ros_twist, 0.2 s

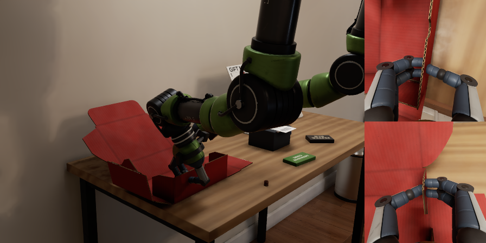R 603 -102 68, 71 5 -70, 8 -100 0, 0, tips 0 -9 129, 12 7 130, -12 6 131. L 434 59 42, 27 -32 -91, -96 -9 -25, 0, tips 0 8 125, 12 -6 128, -12 -5 128. Base. Camera -265 811 501, 67 -69 -27, -72 -70 1

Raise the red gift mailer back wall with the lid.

right_twist: {linear: {x: -0.084, y: -0.008, z: -0.039}, angular: {x: 0.00, y: 0.00, z: 0.00}}
right_gripper: {position: 0.000}
right_thumb: {thumb_x: 0.000, thumb_y: 0.000, thumb_z: 0.000}
right_index: {index_x: 0.000, index_y: 0.000, index_z: 0.000}
right_middle: {middle_x: 0.000, middle_y: 0.000, middle_z: 0.000}
left_twist: {linear: {x: 0.000, y: 0.000, z: 0.000}, angular: {x: 0.00, y: 0.00, z: 0.00}}
left_gripper: {position: 0.000}
left_thumb: {thumb_x: 0.000, thumb_y: 0.000, thumb_z: 0.000}
left_index: {index_x: 0.000, index_y: 0.000, index_z: 0.000}
left_middle: {middle_x: 0.000, middle_y: 0.000, middle_z: 0.000}
cmd_vel: {linear: {x: 0.000, y: 0.000}, angular: {z: 0.00}}
